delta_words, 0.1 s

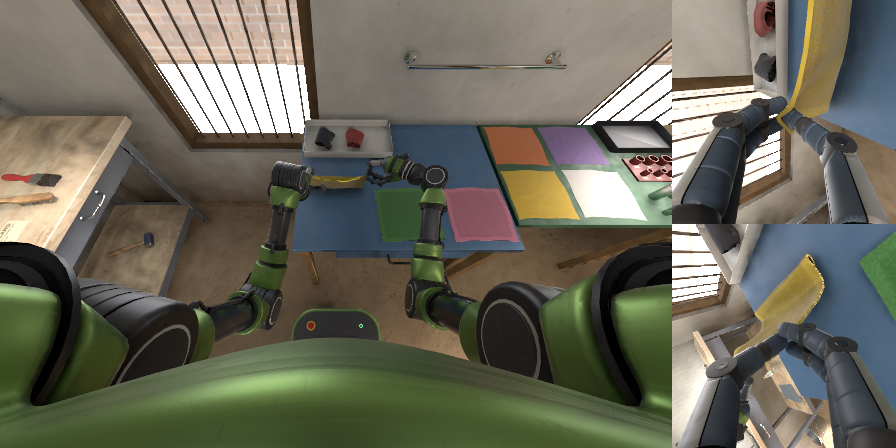R 125 654 534, -56 73 39, 60 69 -42, 0, tips 0 -5 143, 12 3 144, -12 8 146. L -99 654 532, 15 52 84, -9 85 -51, 0, tips 0 6 146, 12 -6 148, -12 -6 148. Base. Head 0 63. Camera 1575, 0 89 45, 100 0 0

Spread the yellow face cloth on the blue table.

R left 1 down 19 near 24 tipnear 1 ccw 1t500507497i500496498m500491497 L right 1 down 19 near 24 tipnear 1 open 1t500484492i500513494m500513494 B500500500 E501500
